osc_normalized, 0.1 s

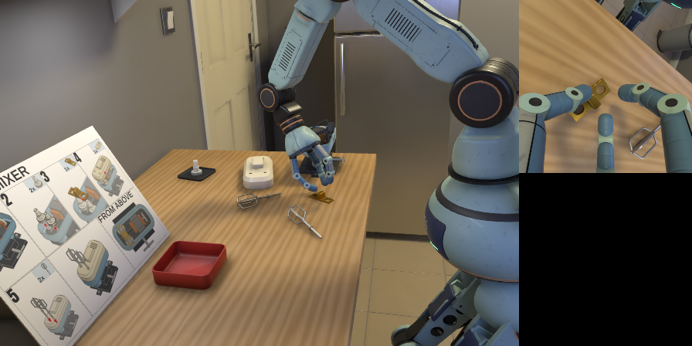R 302 -150 48, -43 36 -83, 24 93 28, 33, tips 0 -25 146, 21 12 147, -21 13 147. Base. Camera 327 1018 550, 10 -92 -37, -99 -8 -7

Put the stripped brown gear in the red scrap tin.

[-0.009, -0.082, 0.101, -0.046, -0.052, -0.001, 0.58, 0.000, -0.019, 0.012, 0.018, 0.012, 0.006, -0.025, 0.006, 0.006, 0.000, 0.000, 0.000]
